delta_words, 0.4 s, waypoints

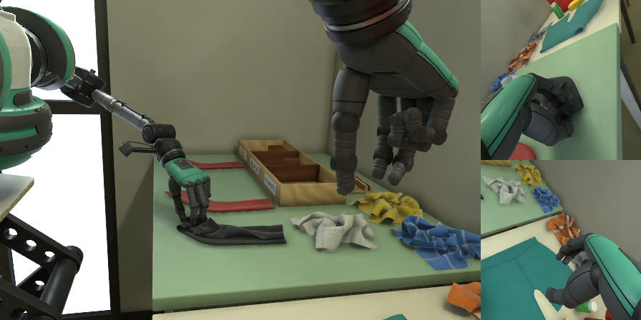R 122 99 339, -1 100 0, 78 0 63, 49, tips 15 15 125, 23 79 126, 6 79 126, -10 40 66, -22 39 59. L -100 356 802, 15 97 -17, -68 23 70, 33, tips 15 -23 124, 24 -72 125, 7 -71 125, -10 -40 66, -21 -39 59. Base. Camera 377, 1 26 97, 100 -4 0

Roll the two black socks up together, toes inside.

R right 0t500500500m500500500r500500500l500499499 L right 4 near 3 tipnear 2 tipright 2 close 11t500494500i500506500m500506500r500500501l501499499 B500500500
